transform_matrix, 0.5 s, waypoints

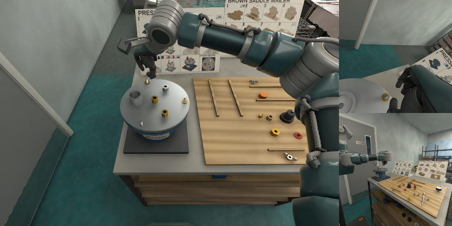R 578 80 192, 1 0 -100, 80 60 1, 13, tips 17 27 107, 17 66 108, 7 44 74, -10 40 66, -22 39 60. Base. Head 0 52. Camera 130 -2 540, 62 0 -79, 0 -100 0
matrix: -0.599 0.801 0.008 0.578 0.801 0.599 -0.001 0.080 -0.006 0.006 -1.000 0.192; gripper: 0.013; thumb: 0.017 0.027 0.107; index: 0.017 0.066 0.108; middle: 0.007 0.044 0.074; ring: -0.010 0.040 0.066; little: -0.022 0.039 0.060
base: 0.000 0.000 0.000
head: 0.000 0.901

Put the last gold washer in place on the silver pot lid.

matrix: -0.599 0.801 0.008 0.578 0.801 0.599 -0.002 0.081 -0.006 0.005 -1.000 0.192; middle: 0.007 0.044 0.075; little: -0.021 0.039 0.060
base: 0.000 -0.012 0.000
